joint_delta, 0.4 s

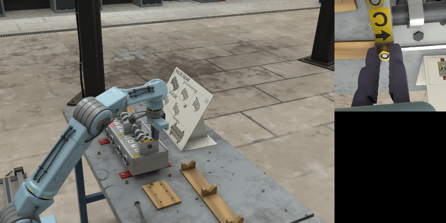R joints -4 36 29 68 -46 96 -5, 605 200 182, -1 0 -100, -13 99 0, 12. Torso joints 439. Base. Camera 83 -1005 922, 39 81 -43, 90 -43 1

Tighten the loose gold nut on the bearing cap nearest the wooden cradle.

R456494415485546497953488 T499 B500500500
